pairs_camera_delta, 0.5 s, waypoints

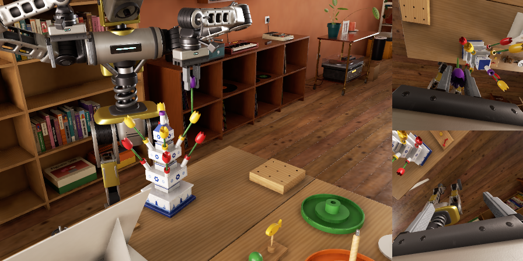R -411 -230 1225, 3 92 40, -94 16 -29, 110. L -14 -146 1189, 2 92 40, -77 27 -58, 26. Base. Camera 1505, -3 -92 -40

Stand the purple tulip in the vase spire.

R: position x=+0 y=+0 z=+0 rotation rx=+0.0 ry=+0.0 rz=-0.1 | L: position x=-86 y=-24 z=-70 rotation rx=+0.2 ry=+2.1 rz=+0.1 grip=-25
